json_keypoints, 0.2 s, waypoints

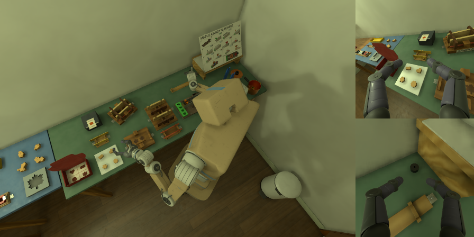R 481 -565 55, 38 -67 -64, -87 -49 0, 48, tips 0 -32 146, 0 32 147. L 481 339 240, 92 10 -37, -1 -96 -28, 51, tips 0 34 145, 0 -33 146. Base. Camera -11 421 1303, 24 -38 -89, -84 -55 1
{"right": {"points": [435.8, -484.7, 132.4, 510.6, -548.1, 55.3, 451.9, -581.4, 55.3], "thumb": [0.0, -32.4, 145.9], "index": [0.0, 31.7, 146.5]}, "left": {"points": [370.4, 327.5, 284.5, 481.0, 305.2, 230.4, 481.7, 373.2, 250.1], "thumb": [0.0, 34.0, 145.4], "index": [0.0, -33.5, 146.4]}, "base": [0.0, 0.0, 0.000]}

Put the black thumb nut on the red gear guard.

{"right": {"points": [436.8, -487.1, 131.3, 511.6, -550.4, 54.2, 452.9, -583.7, 54.2], "thumb": [0.0, -32.4, 146.3], "index": [0.0, 31.6, 146.9]}, "left": {"points": [370.2, 327.4, 284.7, 480.8, 305.0, 230.5, 481.5, 373.3, 250.3], "index": [0.0, -33.6, 146.4]}, "base": [-0.1, -0.2, 0.000]}
